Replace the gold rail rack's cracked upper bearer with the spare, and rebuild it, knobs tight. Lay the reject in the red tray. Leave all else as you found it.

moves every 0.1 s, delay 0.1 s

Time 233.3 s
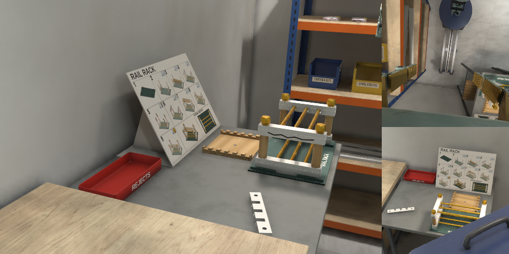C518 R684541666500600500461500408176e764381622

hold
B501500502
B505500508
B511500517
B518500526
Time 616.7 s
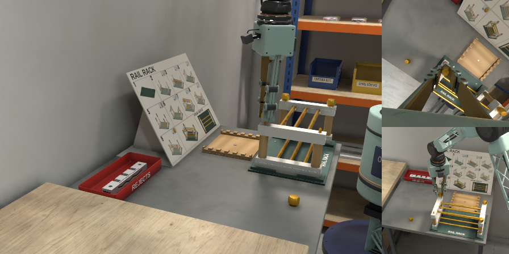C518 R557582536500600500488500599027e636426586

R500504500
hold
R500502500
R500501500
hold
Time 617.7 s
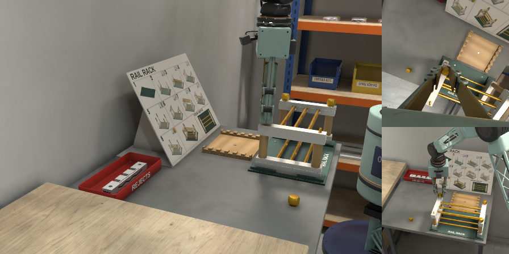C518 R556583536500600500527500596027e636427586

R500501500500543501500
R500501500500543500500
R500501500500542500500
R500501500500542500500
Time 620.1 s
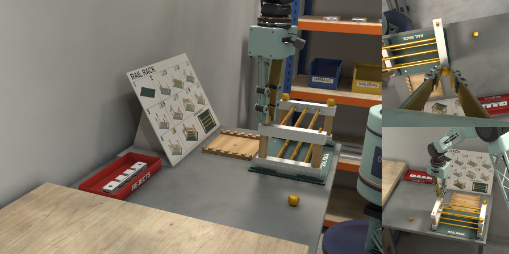C518 R556583536500600500425500434027e636426586

R500501500500543500500
R500501500500542500500
R500501500500542500500
R500501500500542500500
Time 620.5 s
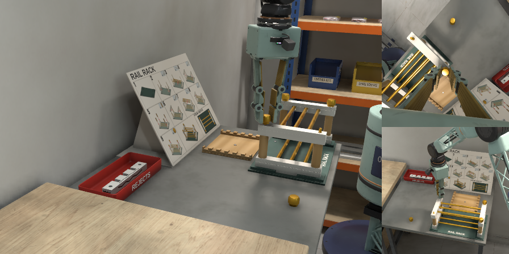C518 R556583536500600500400500490027e636427586

R500501500500542500500
R500501500500537500510
R500501500500523500500
hold
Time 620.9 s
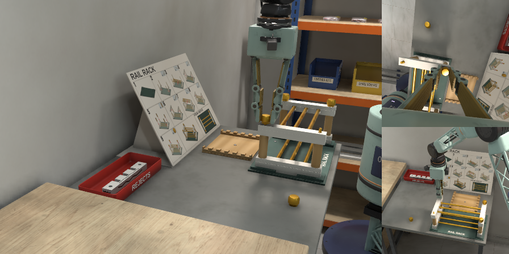C518 R556583536500600500408500538027e636427586

R500501500500501500500
hold
hold
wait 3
R500500500500483500500
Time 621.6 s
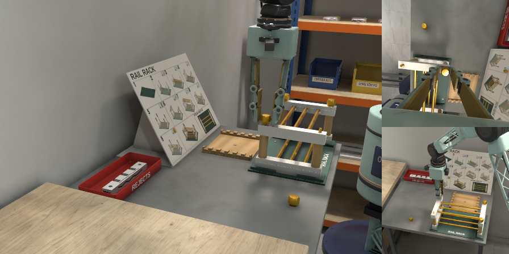C518 R556584536500600500409500541037e635427586

R500500500500466500500
R500500500500457500500
R500500500500457500500
R500500500500458500500
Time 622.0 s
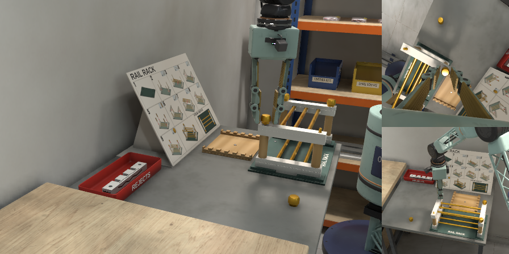C518 R556584536500600500401500487037e635427586

R500499500500458500500
R500499500500458500500
R500500500500458500500
R500500500500458500500
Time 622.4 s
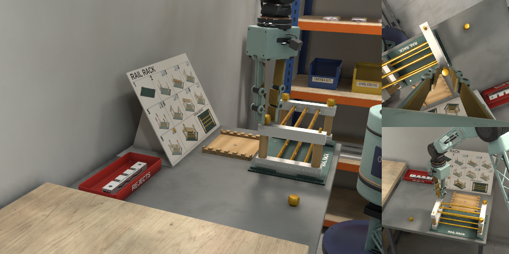C518 R556584536500600500427500432037e636427586

R500500500500458500500
R500500500500458500500
R500500500500458500500
R500500500500458500500
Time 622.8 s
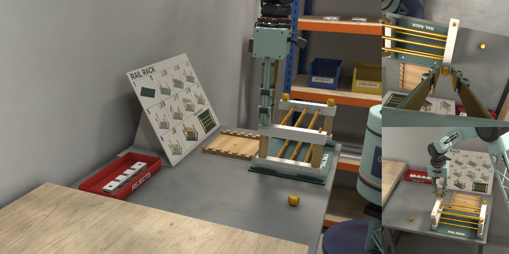C518 R556584536500600500480500402037e636427586

R500500500500458500500
R500500500500458500500
R500500500501458500500
R500500500501458500500
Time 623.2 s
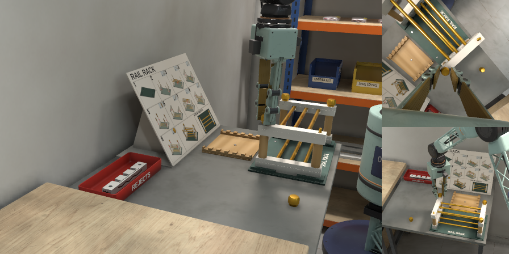C518 R556583536500600500541500409037e636427586

R500500500500458500500
R500500501500458500500
R500500500500458500500
R500500499500458500500
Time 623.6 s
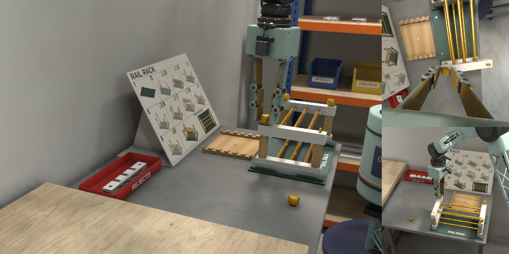C518 R556584536500600500586500449037e636427586

R500500500500458500500
R500500500500458500500
R500500500500458500500
R500499500500458500500
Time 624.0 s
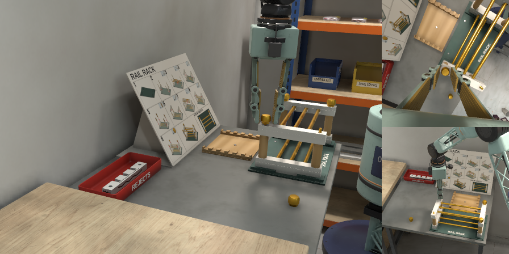C518 R556584536500600500600500509037e636427586

R500499500500458500500
R500500500500457500500
R500500500500458500500
R500500500500458500500
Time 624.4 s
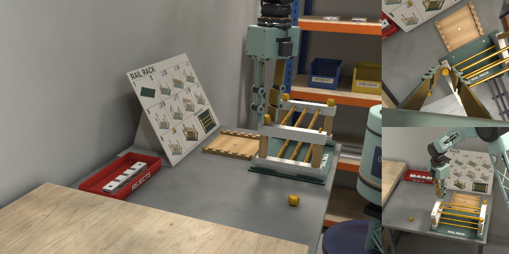C518 R556583536500600500576500565037e636426586

R500500500500458500500
R500500500500458500500
R500500500500458500500
R500500500500458500500
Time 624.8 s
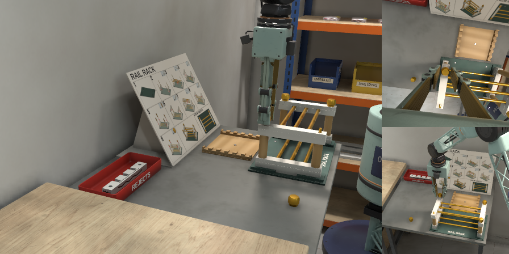C518 R556583536500600500524500597037e636427586

R500500500500463500478
R500500500500478500500
R500500500500492500500
hold
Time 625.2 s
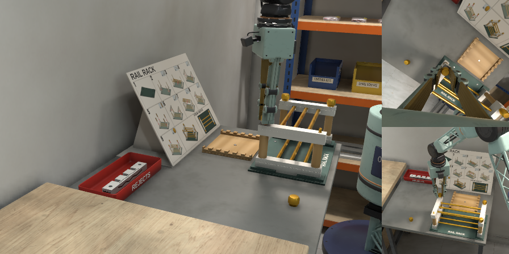C518 R556583536500600500488500599027e636427586

hold
hold
hold
R500500500500517500500
R500500500500534500500
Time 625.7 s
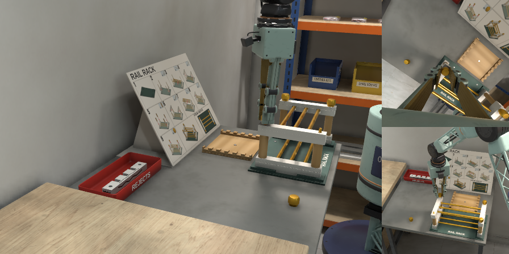C518 R556583536500600500497500600027e636427586

R500500500500542500500
R500500500500542500500
R500500500500542500500
R500500500500542500500
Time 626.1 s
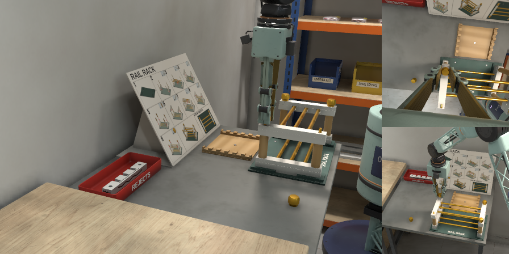C518 R556583536500600500555500583027e636427586

R500500500500542500500
R500500500500542500500
R500500500500543500500
R500500500500542500500
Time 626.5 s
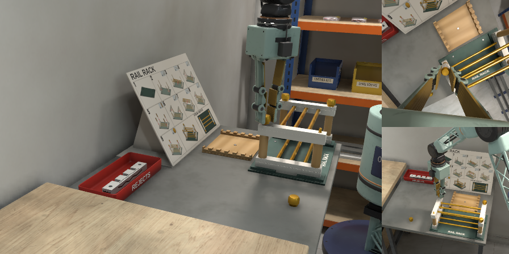C518 R556583536500600500594500535027e636427586

R500500500500542500500
R500500500500542500500
R500500500500542500500
R500500500500542500500
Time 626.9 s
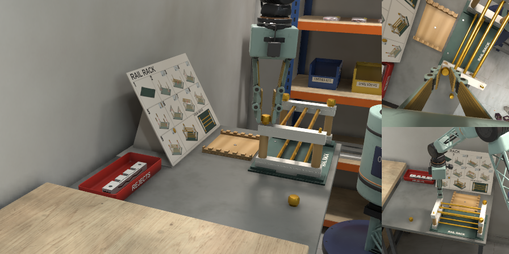C518 R556583536500600500597500475027e636427586

R500500500500542500500
R500500500500542500500
R500500500500542500500
R500500500500543500500
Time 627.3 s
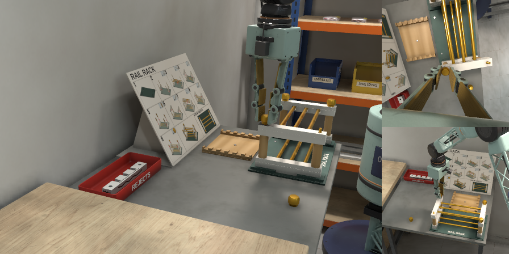C518 R556583536500600500564500423027e636427586

R500500500500543500500
R500500500500542500500
R500500500500542500500
R500500500500542500500
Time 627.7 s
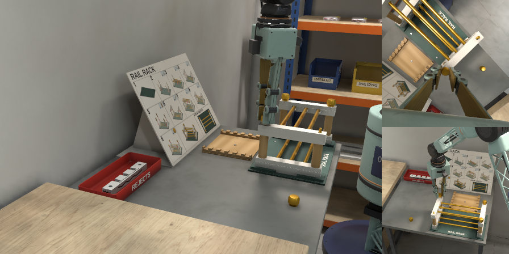C518 R556584536500600500507500400027e636427586

R500500500500542500500
R500500500500542500500
R500500500500542500500
R500500500500542500500
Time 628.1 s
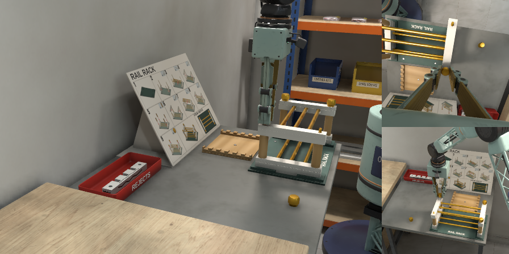C518 R556584536500600500448500415027e636427586

R500500500500542500500
R500500500500542500500
R500500500500543500500
R500500500500543500500
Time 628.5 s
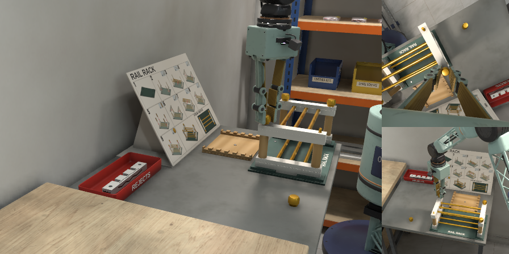C518 R556584536500600500408500461027e635427586

R500500500500542500500
R500500500500542500500
R500500500500542500500
R500500500500537500510
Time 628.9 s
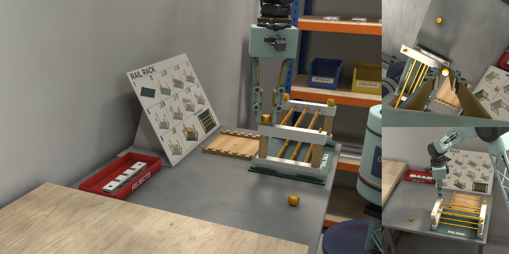C518 R556584536500600500402500522027e635427586

R500500500500522500500
R500500500500508500500
hold
hold
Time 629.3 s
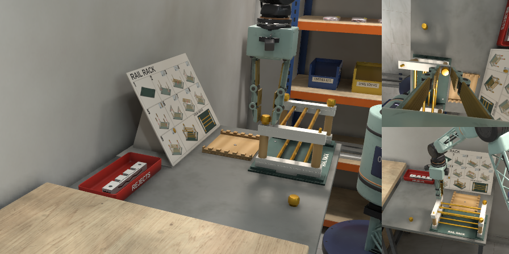C518 R556584536500600500409500541037e635427586

hold
hold
R500500500500483500500
R500500500500466500500
R500500500500458500500
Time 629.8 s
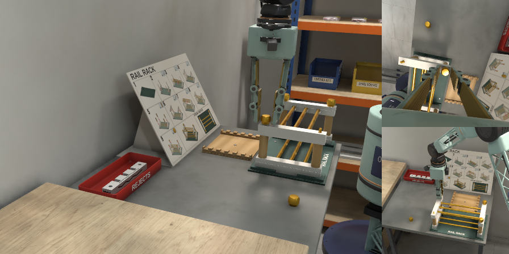C518 R556584536500600500402500518037e635427586

R500500500500457500500
R500500500500457500500
R500500500500458500500
R500500500500458500500
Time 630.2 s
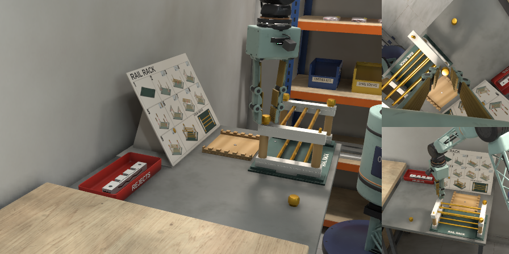C518 R556584536500600500407500464037e635427586

R500500500500458500500
R500500500500458500500
R500500500500458500500
R500500500500458500500
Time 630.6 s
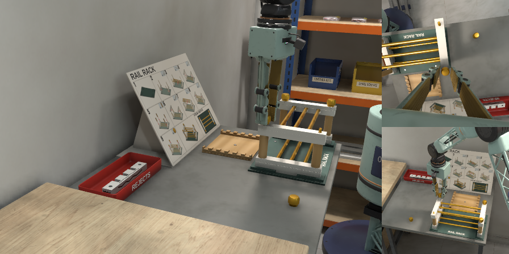C518 R556584536500600500451500413037e636427586

R500500500500458500500
R500500500500458500500
R500500500500458500500
R500500500500458500500
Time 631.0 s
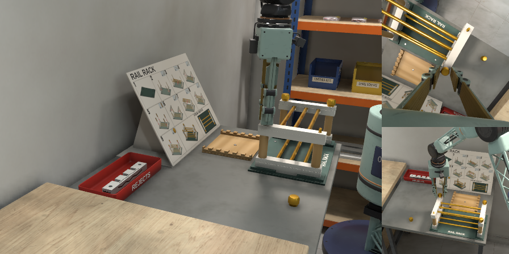C518 R556584536500600500511500401037e636427586

R500500500500458500500
R500500500501458500500
R500500500501458500500
R500500500500458500500
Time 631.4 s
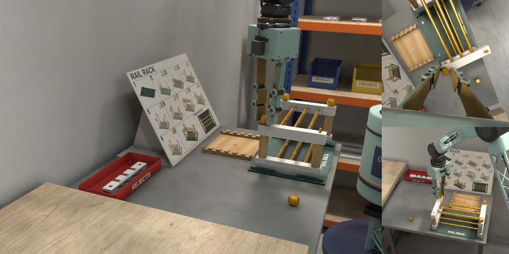C518 R557584536500600500567500426037e635427586

R500500501500458500500
R500500500500458500500
R500500500500458500500
R500500500500458500500
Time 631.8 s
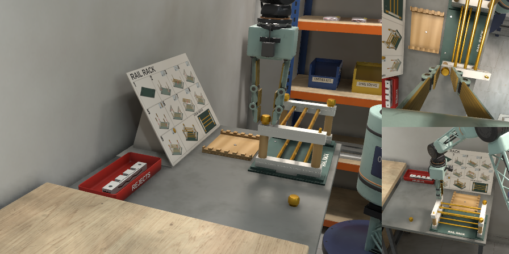C518 R556584536500600500596500471037e636427586

R500500500500458500500
R500500500500458500500
R500500500500458500500
R500500500500458500500
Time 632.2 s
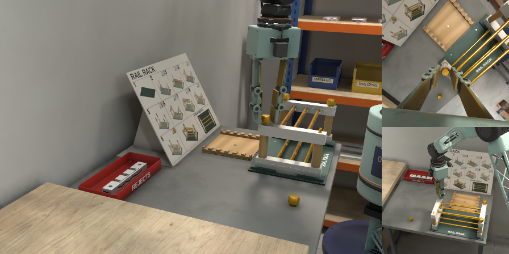C518 R556584536500600500592500539037e636427586

R500500500500458500500
R500500500500458500500
R500500500500458500500
R500500500500458500500
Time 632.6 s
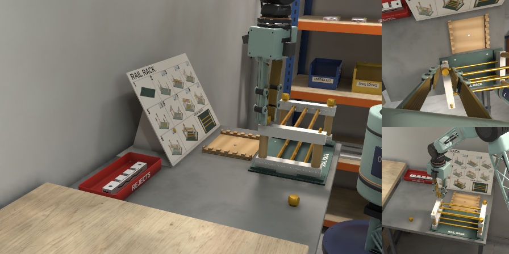C518 R556584536500600500552500585037e636427586

R500500500500458500500
R500500500500458500500
R500500500500463500478
R500500500500478500500
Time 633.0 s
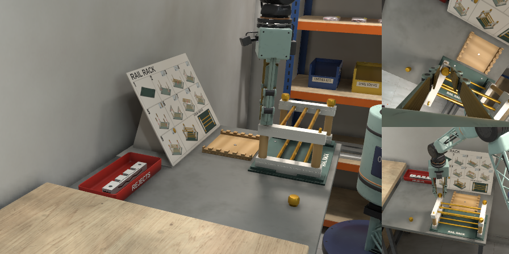C518 R556584536500600500495500600036e636427586

R500500500500492500500
hold
hold
hold
hold
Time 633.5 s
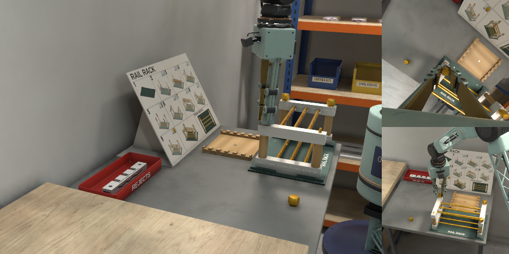C518 R556584536500600500488500599026e636427586

R500500500500517500500
R500500500500534500500
R500500500500542500500
R500500500500542500500
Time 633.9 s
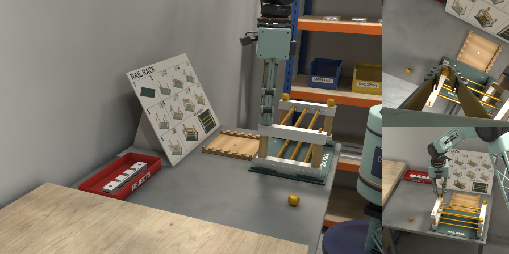C518 R556584536500600500527500596026e635427586

R500500500500542500500
R500500500500542500500
R500500500500543500500
R500500500500542500500
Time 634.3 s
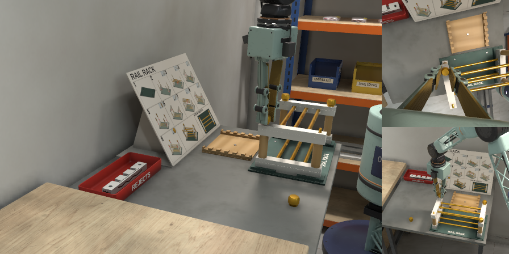C518 R556584536500600500578500562026e635427586

R500500500500542500500
R500500500500542500500
R500500500500542500500
R500500500500542500500
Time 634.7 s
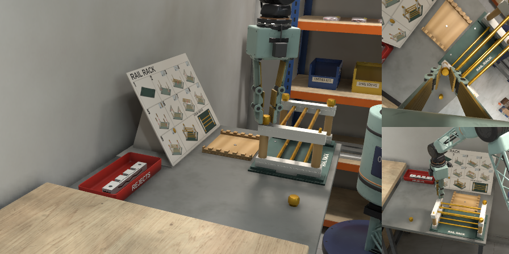C518 R556584536500600500600500505026e635427586

R500500500500542500500
R500500500500542500500
R500500500500543500500
R500500500500542500500
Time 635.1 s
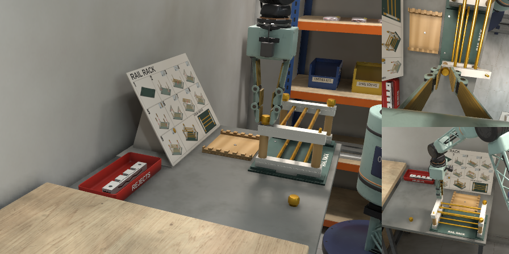C518 R556584536500600500584500446026e635427586

R500500500500542500500
R500500500500542500500
R500500500500542500500
R500500500500542500500
